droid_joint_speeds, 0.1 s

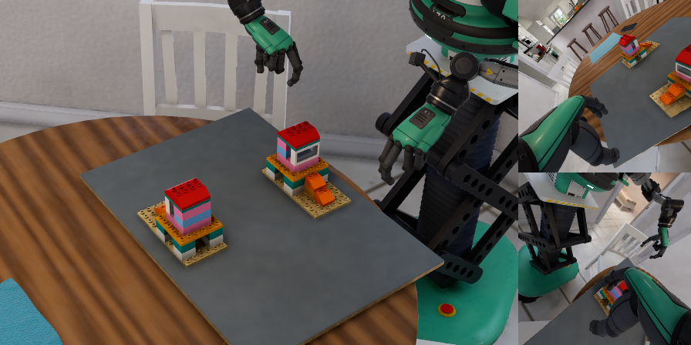R joints 96 65 -91 106 123 -77 -76, 413 -190 188, 1 -1 -100, -38 92 -2, 66, tips 15 7 125, 24 87 126, 6 87 125, -10 40 66, -21 39 59. L joints 66 80 -62 140 52 -73 63, 419 224 188, 0 0 -100, -100 1 0, 66, tips 15 -6 124, 23 -87 125, 7 -87 125, -10 -40 66, -21 -39 59. Torso joints 238. Base. Camera 1376 1079 1162, -46 -64 -62, -81 58 1

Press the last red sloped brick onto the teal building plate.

[-0.06, 0.63, 0.04, 0.36, -0.23, 0.46, 0.67, 0.31, 0.000, 0.000, 0.000, 0.000, 0.000, 0.000, 0.000, 0.000, 0.000, 0.000, 0.000, 0.000, 0.000, 0.000, 0.000, 0.00, 0.01, 0.00, 0.00, 0.00, 0.01, 0.00, 0.31, 0.000, 0.000, 0.000, 0.000, 0.000, 0.000, 0.000, 0.000, 0.000, 0.000, 0.000, 0.000, 0.000, 0.000, 0.000, 0.000, 0.000, 0.000, 0.00]
